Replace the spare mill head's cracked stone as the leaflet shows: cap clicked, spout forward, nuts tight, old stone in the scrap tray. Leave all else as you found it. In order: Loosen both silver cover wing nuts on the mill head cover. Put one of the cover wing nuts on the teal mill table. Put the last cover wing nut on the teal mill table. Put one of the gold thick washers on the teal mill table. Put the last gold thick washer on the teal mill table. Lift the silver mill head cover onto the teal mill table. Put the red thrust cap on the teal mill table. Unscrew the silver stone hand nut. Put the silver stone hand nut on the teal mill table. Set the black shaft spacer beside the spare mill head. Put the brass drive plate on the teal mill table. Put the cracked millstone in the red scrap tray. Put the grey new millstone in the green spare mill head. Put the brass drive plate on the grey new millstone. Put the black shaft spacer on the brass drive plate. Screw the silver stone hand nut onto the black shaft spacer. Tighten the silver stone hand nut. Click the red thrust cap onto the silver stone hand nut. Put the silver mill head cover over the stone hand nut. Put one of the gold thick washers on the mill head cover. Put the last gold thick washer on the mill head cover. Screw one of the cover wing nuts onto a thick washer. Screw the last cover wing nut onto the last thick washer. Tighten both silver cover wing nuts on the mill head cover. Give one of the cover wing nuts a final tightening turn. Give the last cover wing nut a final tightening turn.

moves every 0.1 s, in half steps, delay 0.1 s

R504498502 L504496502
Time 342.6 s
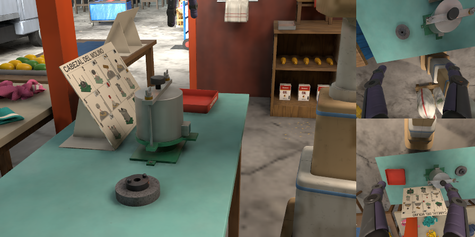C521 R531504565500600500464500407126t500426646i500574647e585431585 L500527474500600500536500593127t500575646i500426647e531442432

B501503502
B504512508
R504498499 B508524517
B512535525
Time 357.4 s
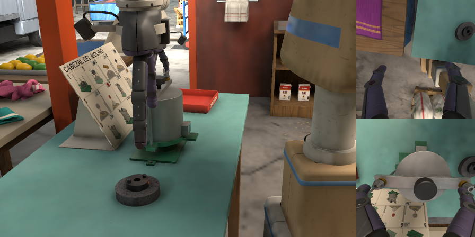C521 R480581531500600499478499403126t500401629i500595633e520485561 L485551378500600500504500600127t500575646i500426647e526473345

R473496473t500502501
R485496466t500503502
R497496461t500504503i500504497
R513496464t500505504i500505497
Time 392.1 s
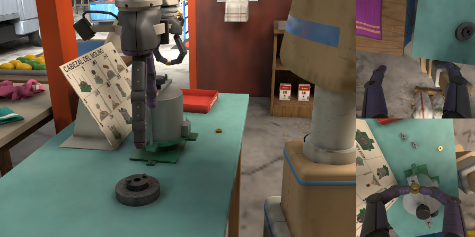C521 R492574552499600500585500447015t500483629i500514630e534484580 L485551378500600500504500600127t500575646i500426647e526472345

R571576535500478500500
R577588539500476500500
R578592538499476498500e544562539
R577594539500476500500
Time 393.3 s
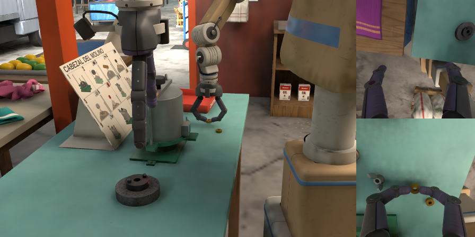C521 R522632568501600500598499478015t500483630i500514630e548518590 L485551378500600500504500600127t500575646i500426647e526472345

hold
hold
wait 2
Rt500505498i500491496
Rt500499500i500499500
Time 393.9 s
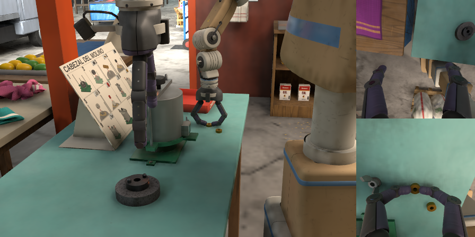C521 R521633568500600500598500478015t500483629i500515630e548519589 L485551378500600500504500600127t500575646i500426647e526472345

R502496499t500498500i500502500
Rt500496500i500504500
R502494499t500490500i500511500
R502490499t500483504i500520502
R502468499t500487503i500516502
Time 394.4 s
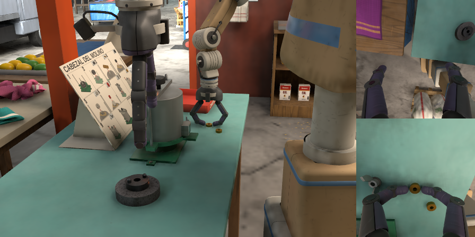C521 R521633568500600500598500478037t500472631i500525631e548518590 L485551378500600500504500600127t500575646i500426647e526472345

R500440497i500509502
R499406496t500499500
R495382491
R486372483
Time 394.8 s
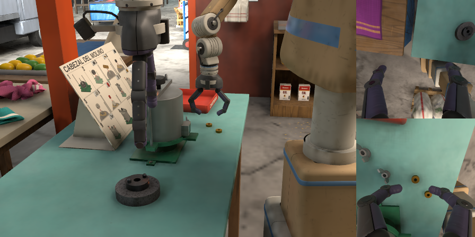C521 R521619568499600500598501478053t500465632i500534633e551512593 L485551378500600500504500600127t500575646i500426647e526472345

R476374473
R463382460e469448489
R455390449e449448477
R444394439e432438459
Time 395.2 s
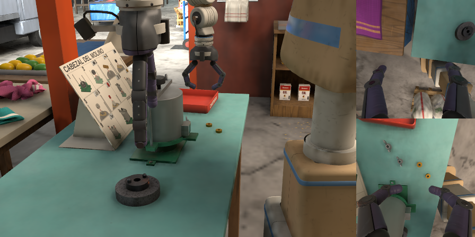C521 R515594562499600500598501478052t500465632i500534633e552502595 L485551378500600500504500600127t500575646i500426647e526472345

R439404433e425426447
R432414424e420418431
R425426419e421428420
R423444416e426452413
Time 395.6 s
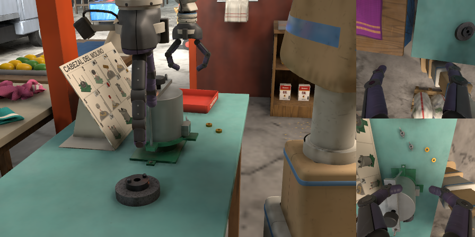C521 R499574545500600500598500478052t500465632i500534633e534484580 L485551378500600500504500600127t500575646i500426647e526472345

R422458414e430466405
R428474422e440474405
R437490433e450488414
R461510457
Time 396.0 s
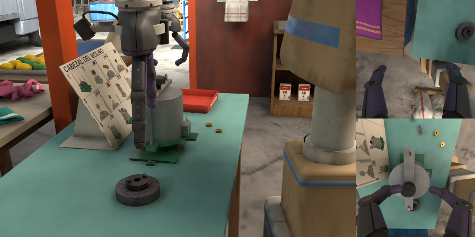C521 R485568531501600500598499478052t500465632i500534633e524479566 L485551378500600500504500600127t500575646i500426647e526472345

R481522476
R495522494
R500512500
R501504502
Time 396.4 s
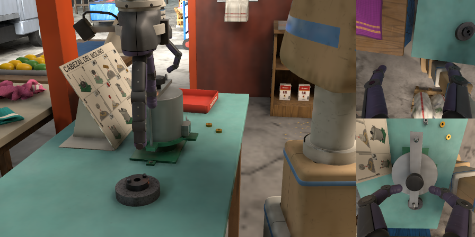C521 R481573526501600500598499478052t500465632i500534633e519481558 L485551378500600500504500600127t500575646i500426647e526472345

hold
R503498500
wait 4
R504498502
hold
hold
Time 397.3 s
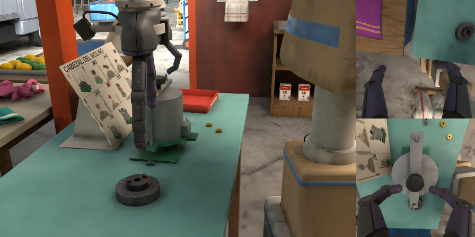C521 R481573526500600500598500478052t500465632i500534633e519481558 L485551378500600500504500600127t500575646i500426647e526472345

hold
R501524502
R501550502
R504556502
R504542502
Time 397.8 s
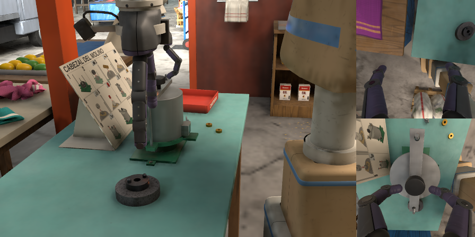C521 R481578526500600500598500478052t500465632i500534633e518484558 L485551378500600500504500600127t500575646i500426647e526472345

R504522502
hold
hold
R503498500
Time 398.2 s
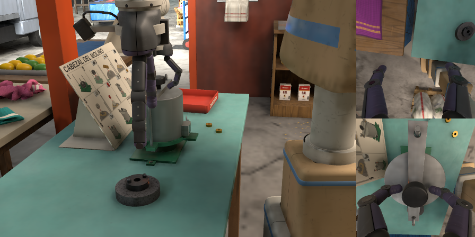C521 R481584526500600500598500478052t500465632i500534633e517488558 L485551378500600500504500600127t500575646i500426647e526472345

Rt500506498i500495498
hold
Ri500495498
Rt500501499i500497499
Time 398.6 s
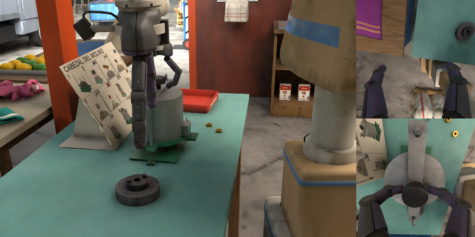C521 R481584526500600500598500478042t500471630i500530631e517488558 L485551378500600500504500600127t500575646i500426647e526472345

Rt500501499i500494499
Rt500508500
Rt500506500i500495500
Rt500499500i500495500
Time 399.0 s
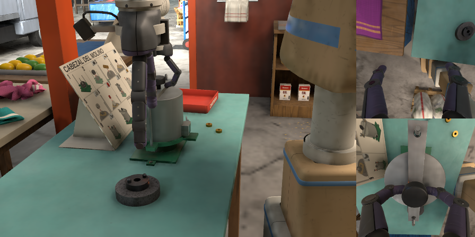C521 R481584526500600500598500478032t500476631i500524631e517488558 L485551378500600500504500600127t500575646i500426647e526472345

Ri500495500
Ri500495500
Ri500495500
Ri500495500
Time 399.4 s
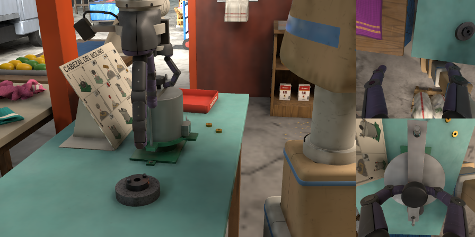C521 R481584526500600500598500478032t500472630i500520631e517488558 L485551378500600500504500600127t500575646i500426647e526472345

Ri500494500
Ri500494499
Ri500493499
Ri500493499
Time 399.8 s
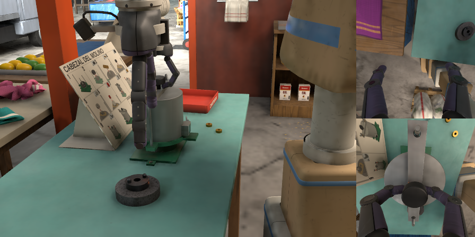C521 R481584526500600500598500478028t500472630i500516632e517488558 L485551378500600500504500600127t500575646i500426647e526472345

Ri500493499
Ri500493499
Rt500507499i500494496
Rt500513496i500486490
Rt500517493i500479484
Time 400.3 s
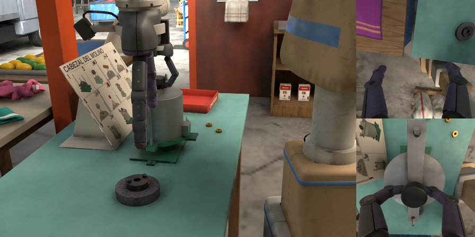C521 R481584526500600500598500478021t500475630i500512632e517489558 L485551378500600500504500600127t500575646i500426647e526472345

Rt500515492i500478483
Rt500513493i500477484
Rt500513493
hold
Ri500477484
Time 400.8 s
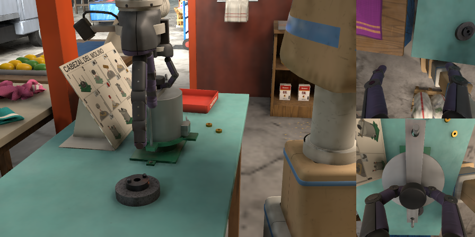C521 R481585526501600500598499478011t500482629i500509630e517489557 L485551378500600500504500600127t500575646i500426647e526472345

hold
R498488501
R498466501
R498442501
R497422500t500515492i500474481
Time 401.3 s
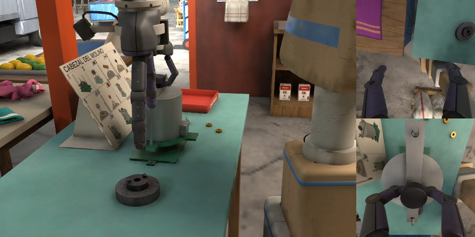C521 R482583526501600500598499478010t500482630i500509632e517488558 L485551378500600500504500600127t500575646i500426647e526472345

R497414500
R499412498
R502414499
R503408498e515448490
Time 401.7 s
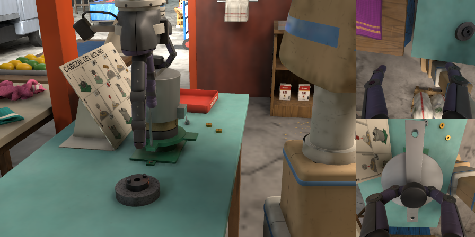C521 R481566526500600500598500478010t500482630i500509632e521478559 L485551378500600500504500600127t500575646i500426647e526472345

R503404498e518440484
R504398499e521434478
R508392497e527428473
R532390480e536424474
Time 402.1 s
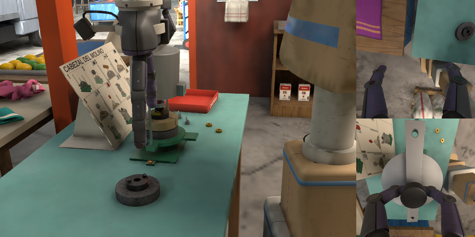C521 R481550526500600500598500478010t500482630i500509632e524468557 L485551378500600500504500600127t500575646i500426647e526472345

R560404457e544426478
R588440438500500497500e534448485
R597478423499500496500e517474489
R591514412t500515490i500474479e490500477
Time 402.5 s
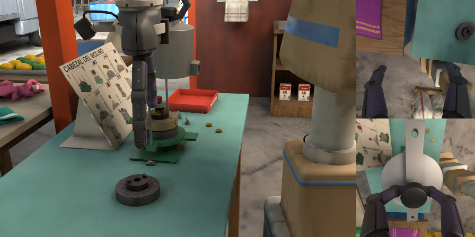C521 R497535514501600500598499478010t500482631i500508632e533453555 L485551378500600500504500600127t500575646i500426647e526472345

R572536404498500497500e469514458
R555558398e455526436
R538570396498500497500
R522580399498500497500
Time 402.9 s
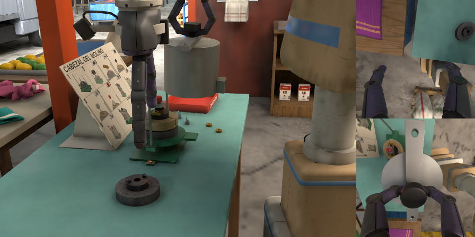C521 R508547495502600500598498478010t500482631i500508632e525458543 L485551378500600500504500600127t500575646i500426647e526472345

R509584401498500497500
R500590410
R495598417
R494604431497502500500
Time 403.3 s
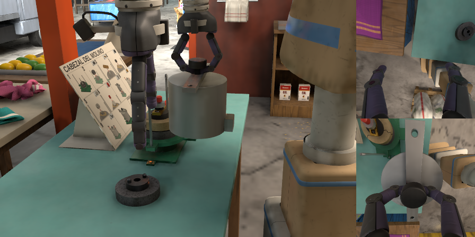C521 R509568475504600500598496478010t500482630i500508632e516472523 L485551377500600500504500600127t500575646i500426647e526472345

R495610445
R498608466
R499600483498500501500
R499572493
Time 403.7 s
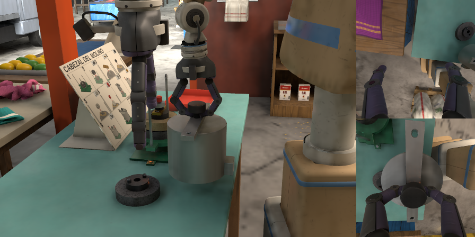C521 R508589467505600500597495478010t500482630i500508632e513486514 L485551377500600500504500600127t500575646i500426647e526472345

R502544499
R503516500
hold
Ri500475481
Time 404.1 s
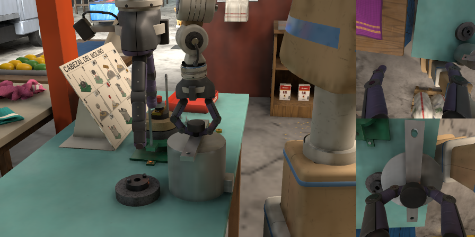C521 R507598467505600499597495478010t500481630i500508632e513495511 L485551377500600500504500600127t500575646i500426647e526472345

hold
R503502500t500512493i500480486
Rt500504498i500492496
R503502500t500499500i500501500
Rt500497500i500503500
R503502500t500495500i500505500
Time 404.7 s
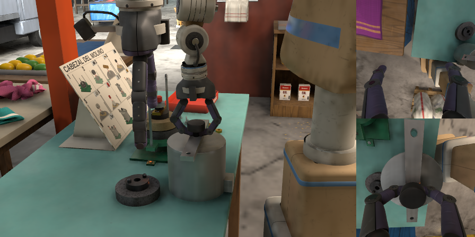C521 R507598467505600499597495478012t500480630i500509632e513496511 L485551377500600500504500600127t500575646i500426647e526472345

Rt500485502i500522499
Rt500478508i500529498
Rt500478508i500525497
Rt500492503i500508499
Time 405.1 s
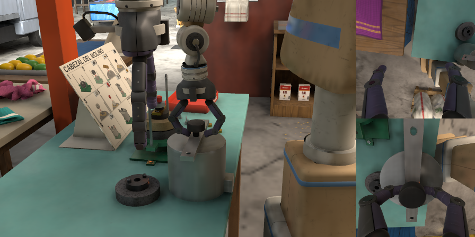C521 R507598466505600499597495478052t500462635i500531631e513496510 L485551377500600500504500600127t500575646i500426647e526472345

Rt500507495i500499501
Rt500511493i500496501
hold
Ri500498500
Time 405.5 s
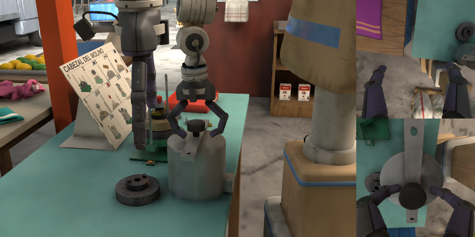C521 R507598466505600499597495478053t500465632i500534631e513496510 L485551377500600500504500600127t500575646i500426647e526472345

R502496503
R502494503
R502492503
R502486503
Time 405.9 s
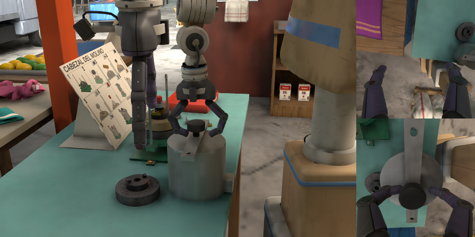C521 R507598466505600499597495478049t500467630i500532631e513496511 L485551377500600500504500600127t500575646i500426647e526472345

R502468503
R504452502
R504442502e503456508
R503444500e505458503
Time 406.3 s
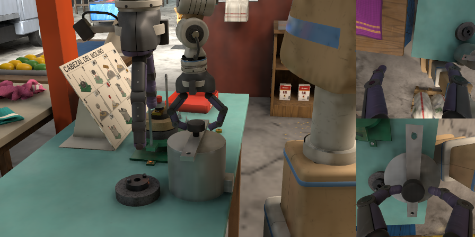C521 R507591467505600499597495477049t500466630i500532631e513489512 L485551377500600500504500600127t500575646i500426647e526472345

R503464500
R504490502
R502502503
hold
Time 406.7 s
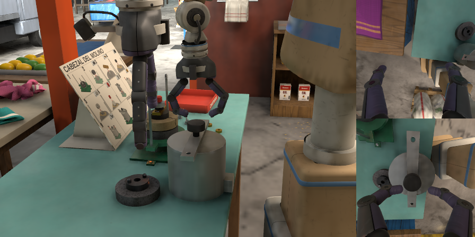C521 R508586466505600499597495478049t500467630i500532631e513486513 L485551377500600500504500600127t500575646i500426647e526472345

hold
R502498503
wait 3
R501498504
hold
hold
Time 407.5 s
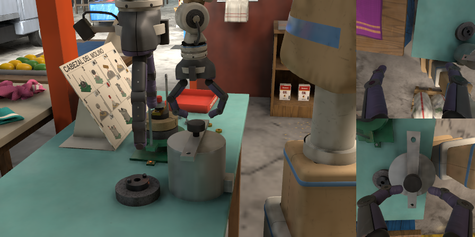C521 R507586467505600499597495478049t500467630i500532631e513487513 L485551377500600500504500600127t500575646i500426647e526472345

hold
R500480510500506500500t500504500i500495500
R495464522500518500500
R480472552500542503500i500495500
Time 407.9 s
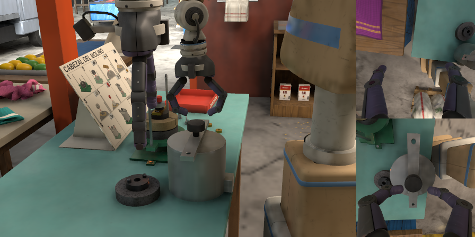C521 R506583469505600499596495472042t500470630i500529631e513484516 L485551377500600500504500600127t500575646i500426647e526472345

R468490582500566503500t500506500i500495500
R458500605501584502500t500501500i500499500
R454502613501592502500t500506498i500491496e500510594
R451502618503596500500t500503500i500497500e507508589
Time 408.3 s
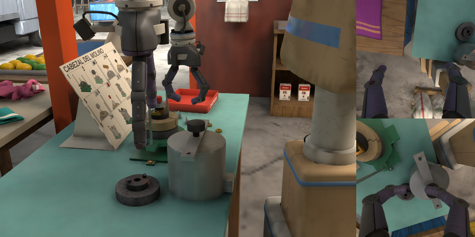C521 R498582488502600497567497426034t500474629i500524630e512485535 L485551378500600500504500600127t500575646i500426647e526472345

R452502620503598500500t500505498i500490496
R452502617503598500500t500500501i500502502
R451504615504596502500t500504499i500493498
R455504607504588502500t500499501i500504502
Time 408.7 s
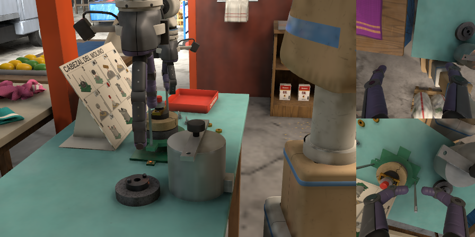C521 R488583509501600498510498401025t500478629i500520629e514487549 L485551377500600500504500600127t500575646i500426647e526472345

R464506593503576500500t500498501
R478516559503550500500i500505502
R491526530503524500500
R497520510501508502500
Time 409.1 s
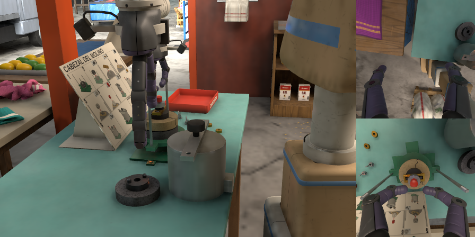C521 R481587526500600500464500407029t500476630i500522630e517492558 L485551378500600500504500600127t500575646i500426647e526472345

R501510504
R501504502500502500500
hold
hold
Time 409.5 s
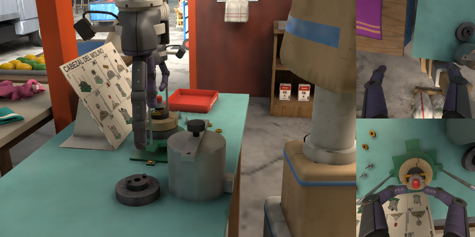C521 R480589526500600500462500408030t500476630i500522630e517494558 L485551378500600500504500600127t500575646i500426647e526472345

hold
hold
hold
R504496499
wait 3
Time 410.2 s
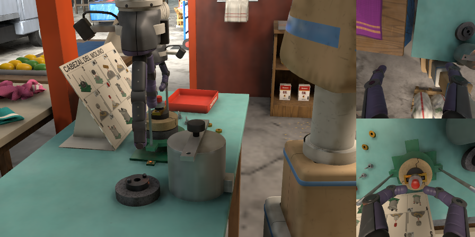C521 R481589526500600500462500407030t500476630i500522630e517494558 L485551378500600500504500600127t500575646i500426647e526472345

R503512500
R502526499e493512488
R503530500
R503522500
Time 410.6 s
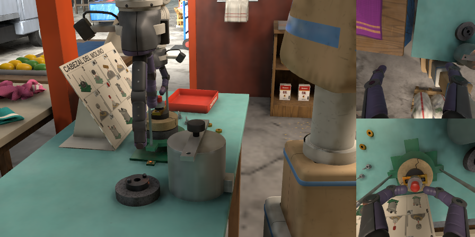C521 R480593526500600500462500407030t500476630i500522630e516496557 L485551378500600500504500600127t500575646i500426647e526472345

R503512500
hold
hold
hold
Rt500506500i500495500
